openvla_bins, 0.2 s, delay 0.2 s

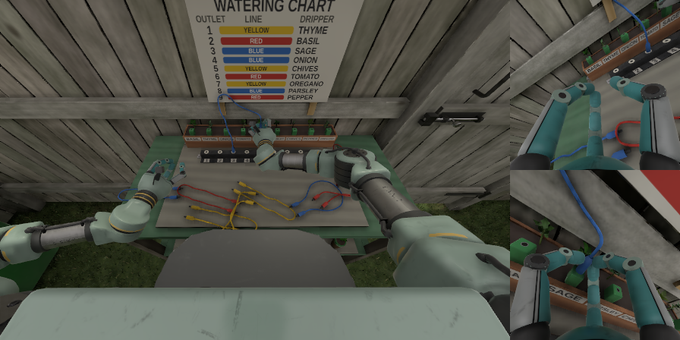R 39 -209 784, -1 -72 70, 100 -6 -4, 8, tips 0 -25 137, 5 0 138, -6 0 137. L -296 -19 607, 10 -64 76, 99 8 -6, 17, tips 0 34 146, 8 -5 147, -6 -3 146. Base. Head 0 53. Camera 637, 0 -60 -80

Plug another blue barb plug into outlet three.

128 128 129 128 128 128 0 128 127 129 130 129 130 126 129 131 128 128 129 128 128 128 30 128 128 128 128 128 128 128 128 128 128 128 128 128 128
